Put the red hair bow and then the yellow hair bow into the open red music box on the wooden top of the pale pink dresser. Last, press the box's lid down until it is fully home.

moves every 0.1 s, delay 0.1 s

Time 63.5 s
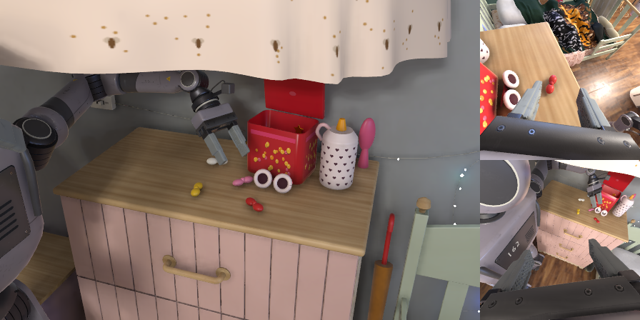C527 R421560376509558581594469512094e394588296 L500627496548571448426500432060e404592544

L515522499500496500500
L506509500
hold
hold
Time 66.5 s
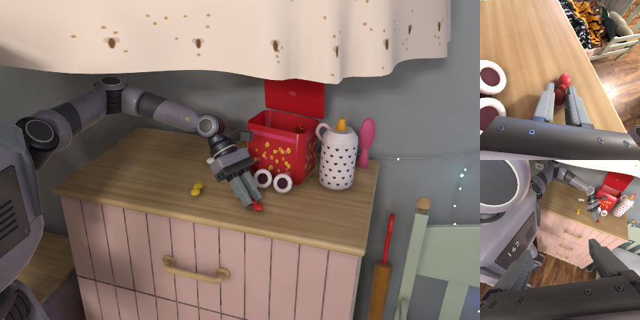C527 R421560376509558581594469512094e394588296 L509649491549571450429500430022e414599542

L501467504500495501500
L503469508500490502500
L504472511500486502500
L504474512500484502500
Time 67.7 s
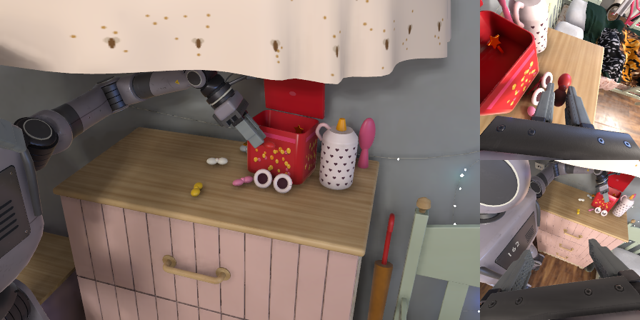C527 R421560376509558581594469512094e394588296 L513614508565576490489497401022e417600541

L506483519500482502500
L506486520500482502500
L506488522500482502500e520506490
L507491524501482502500e518503490
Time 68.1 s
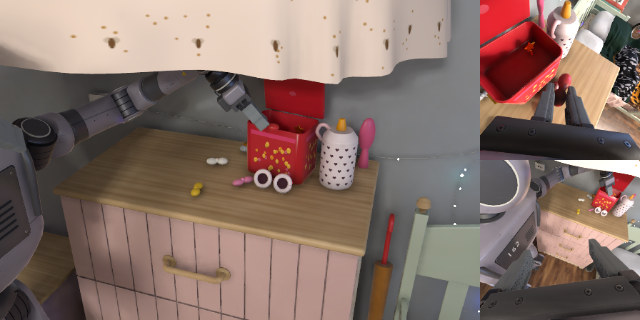C527 R421560376509558581594469512094e394587296 L515608516562578507517496401022e426604537

L507493525501482502500
L507496526500482502500
L508499527500482502500
L508500528500482502500
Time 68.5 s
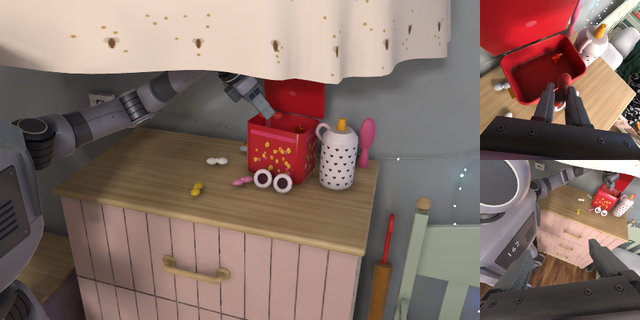C527 R421560376509558581594469512094e394588296 L518606528555580524543497410022e433605532

L508500529501483502500
L507501528501483502500
L506501524500485502500
L505500519500488501500
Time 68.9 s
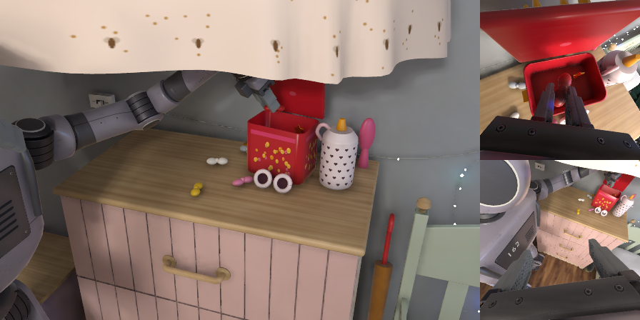C527 R421560376509558581594469512094e394588296 L521606539544582536564499423022e439604527

L503500511501493500500
hold
hold
L499500500500500500500
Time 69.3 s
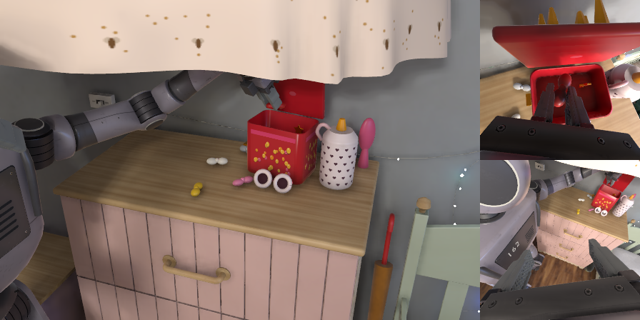C527 R421560376509558581594469512094e394588296 L522606542542582540569500427022e440604526

L499502500
L500510501
L500521501
L499531501
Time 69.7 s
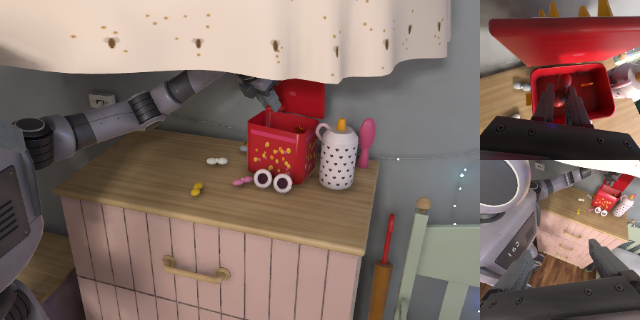C527 R421560376509558581594469512094e394588296 L522611542542582540569500427022e438605527

L499535502499500500500
L499532501
L499527500
L500519500
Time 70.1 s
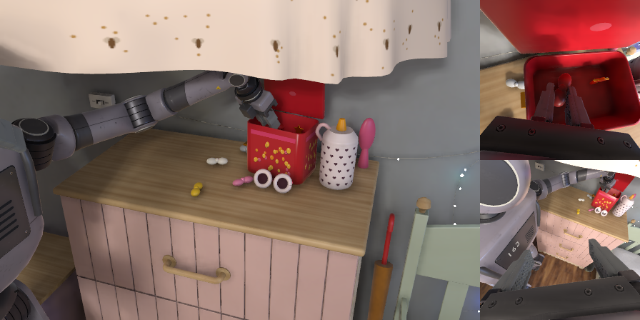C527 R421560376509558581594469512094e394588296 L521625543542582540569500428022e433609532

L500513500500500501510
L500507500500500501506
L500502500500500500500
hold
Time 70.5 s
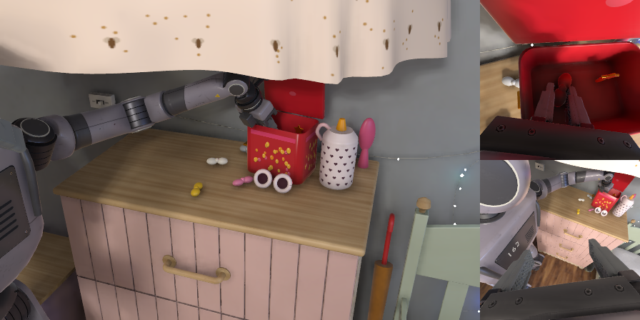C527 R421560376509558581594469512094e394588296 L521628543542582540569500428023e432609532

hold
hold
hold
hold
L499486499
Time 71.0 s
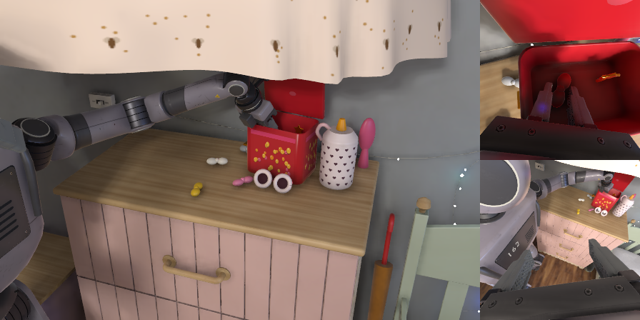C527 R421560376509558581594469512094e394588296 L521628543542582540569500428028e432609532

L498471497
L496459494
L494456490501499500500
L487464479501496499500
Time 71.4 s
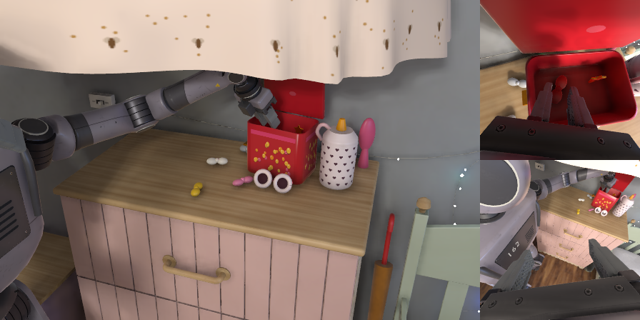C527 R421560376509558581594469512094e394588296 L520615541542582539569500428028e437606529

L479478468501493499532e504495497
L472493463502491499500e498493503
Re500500500 L469504463502490500500e491489508
Re500500500 L470512470501491500500e487485510
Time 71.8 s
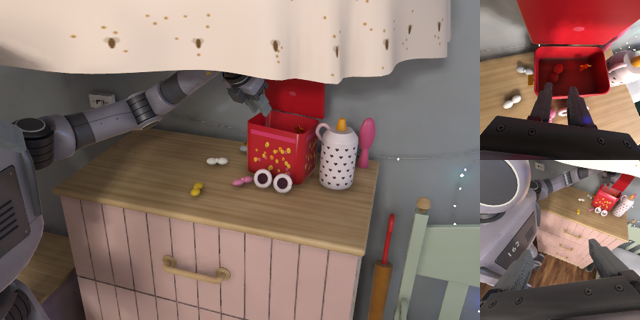C527 R421560376508558581594469512094e394588296 L509607525538580547578501437042e436603530

Re500500500 L473517478500492500500e485485511
L474520482500492500500e485485509
L473521483500493500500e487486507
L472521483500493500500e489488505
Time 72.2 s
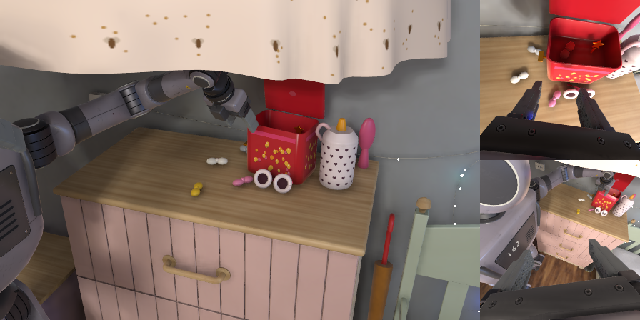C527 R421560376508558581594469512094e394587296 L499613517534578552584500445060e430597534

L472522483501493501500e491487504
L471522483501493501500e494487502
L471522483501492500500e496486501
L468524482501491500500e499484498
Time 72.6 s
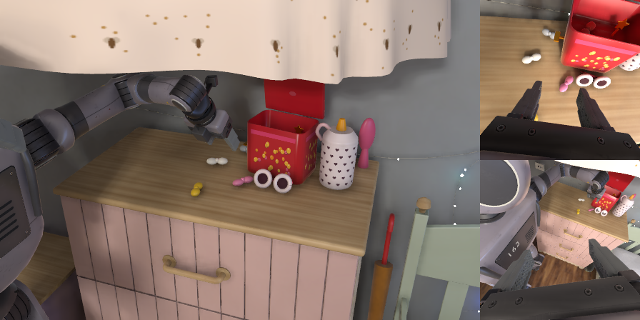C527 R421560376508558581594469512094e394587296 L487621510529577557589500454060e427591535

L464526480501490500500e503484495
L466524481501491500500e506486493
L471520485501493500500e507490493
L482513490501495500500
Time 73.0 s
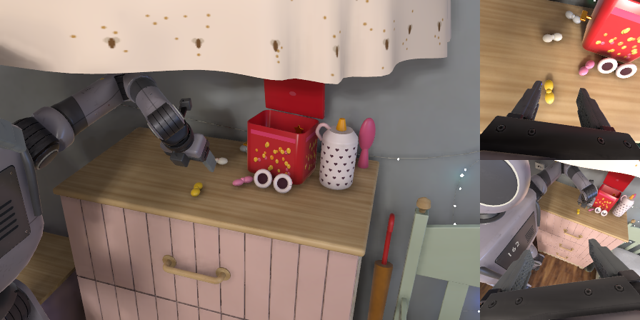C527 R421560376509558581594469512094e394588296 L473631502523575562594500466060e429585532

L493505496
hold
L500500500499500501500
hold
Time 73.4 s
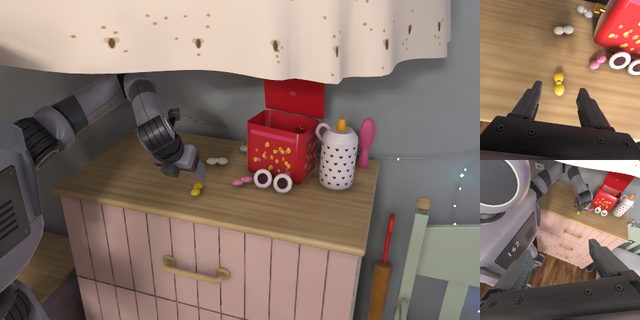C527 R421560376509558581594469512094e394588296 L470634500521574563595500469060e430584531

hold
L503508504
L505519510e497516506
L507528514e495524510
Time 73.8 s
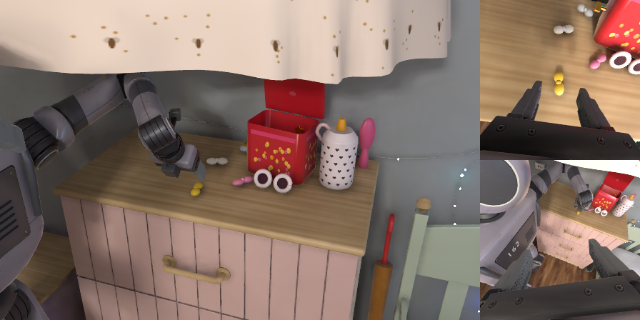C527 R421560376509558581594469512094e394588296 L471636501521575563595500469060e430587532

L507531515e495524508
L504527511e497517504
L502519505e498510503
L501510502
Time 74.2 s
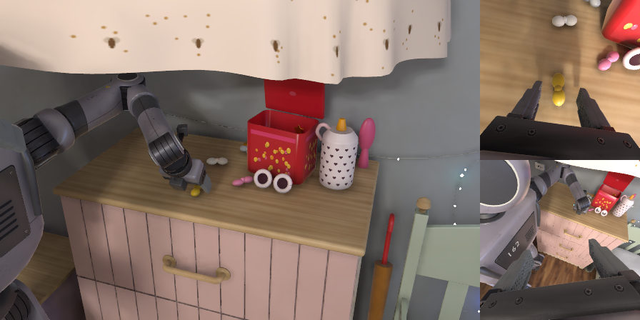C527 R421560376509558581594469512094e394588296 L473648506520575563595501469060e428595535

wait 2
L500500500500500500460
L500500500500500500460
L500500500500500500460
hold
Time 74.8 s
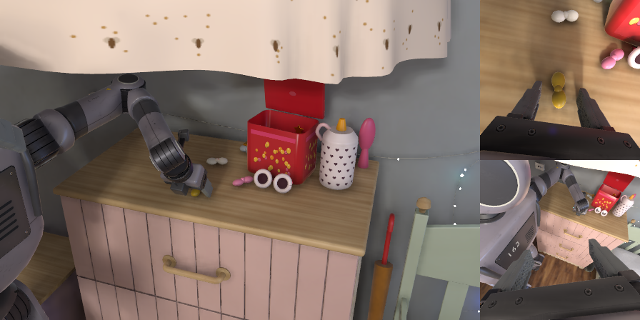C527 R421560376509558581594469512094e394588296 L473650507521575563595500469060e428596535

hold
L500500500500500500460
hold
hold
hold
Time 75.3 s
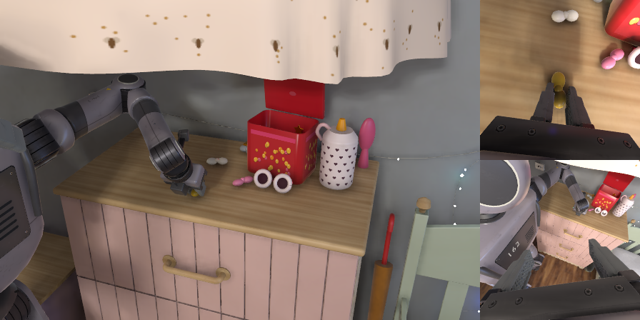C527 R421560376509558581594469512094e394588296 L473650507521575563595500469023e428596535

hold
hold
hold
L501487500
L503472501
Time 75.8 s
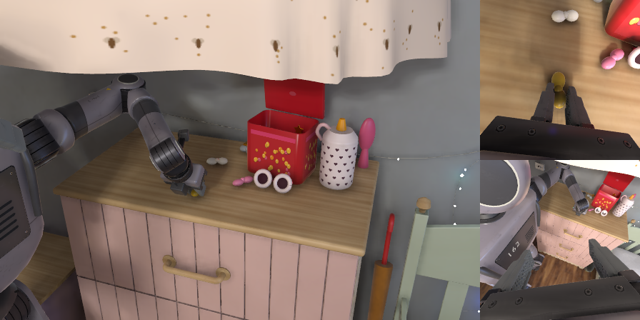C527 R421560376509558581594469512094e394588296 L473648507521575563595500469022e428595535

L511462506499501500500
L520458511499503500500e494490502
L527457515499504500500
L530457517499504500500
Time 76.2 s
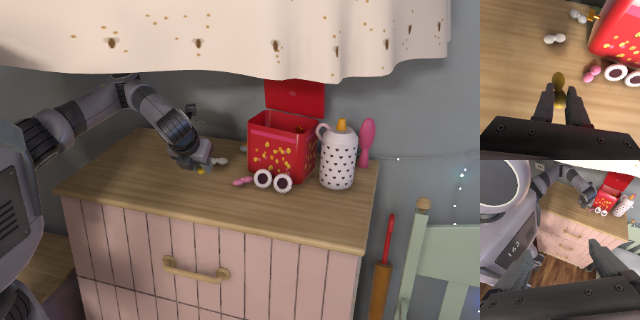C527 R421560376509558581594469512094e394588296 L482628512522577560594500465022e425592536

L531459518498505501500
L533460519498505500500
L535463520499505500500
L538467521499505500500
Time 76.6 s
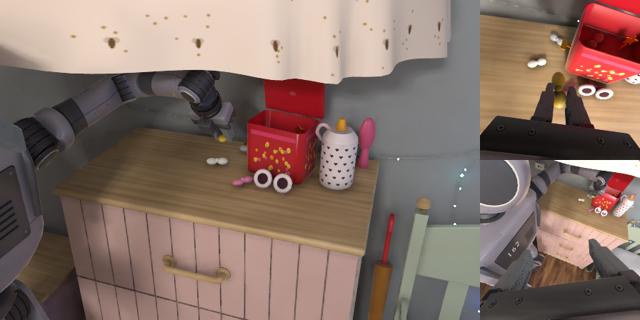C527 R421560376509558581594469512094e394588296 L494613520525579556591501459022e427587534

L542477524498505500500e510481488
L546486526498505500500
L548493527499505500500
L548500526499504500500
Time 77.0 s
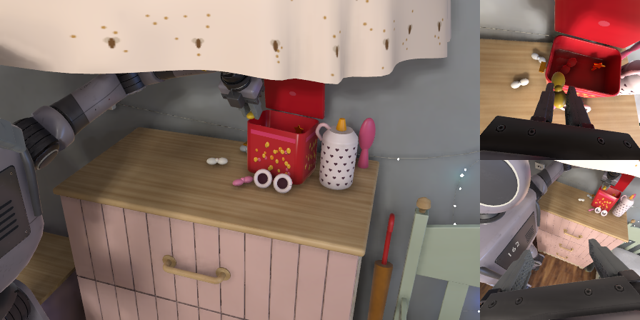C527 R421560376509558581594469512094e394588296 L513605531527581552588501453022e433580527

L542502523499504500500
L533502518
L519502510500502499500
hold
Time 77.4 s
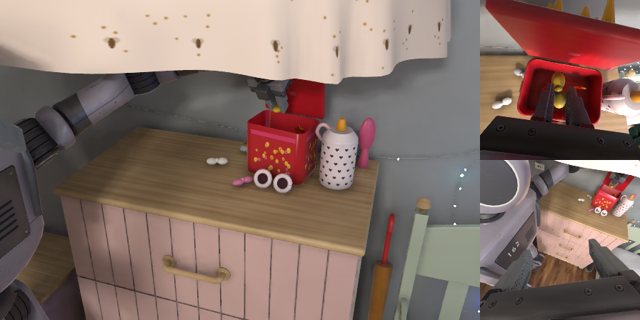C527 R421560376509558581594469512094e394588296 L527606539529582549586500449022e441578519

L501501500
hold
L500502500
L500511501
